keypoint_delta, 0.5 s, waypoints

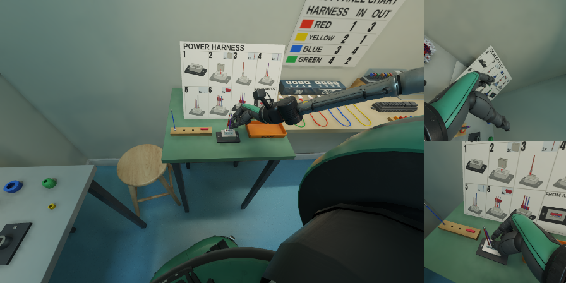R 97 430 433, -61 79 -9, -7 5 100, 0, tips 10 41 124, 16 55 126, 6 44 74, -10 40 66, -22 39 59. L -563 236 -197, -6 -13 99, 98 -20 3, 96, tips 15 12 123, 21 -106 124, 4 -106 125, -13 -107 122, -28 -104 102. Base. Head -29 45. Camera 500, 4 78 63, 100 -6 0

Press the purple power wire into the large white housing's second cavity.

R499500499500499496500499505t505493501i499506499m500500500r500500500l500500500 L500500500
